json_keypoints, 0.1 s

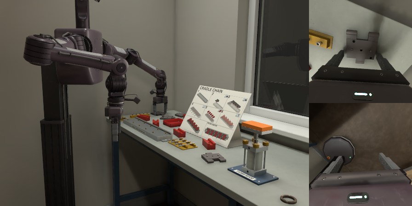R 283 -368 138, -1 0 -100, 7 -100 0, 110. L 435 641 21, 0 0 -100, 71 71 0, 98. Base. Camera 492 -1513 471, -5 98 -17, 100 5 0
{"right": {"points": [284.1, -368.2, 258.4, 278.6, -303.5, 138.4, 287.8, -433.2, 138.5]}, "left": {"points": [434.8, 640.1, 141.0, 476.2, 682.4, 21.1, 392.9, 598.9, 21.0]}, "base": [0.0, 0.0, 0.000]}

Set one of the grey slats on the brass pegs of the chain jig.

{"right": {"points": [284.3, -368.3, 258.4, 278.8, -303.4, 138.5, 288.0, -433.1, 138.4]}, "left": {"points": [435.0, 640.5, 140.9, 462.2, 668.7, 20.9, 407.1, 613.5, 20.8]}}
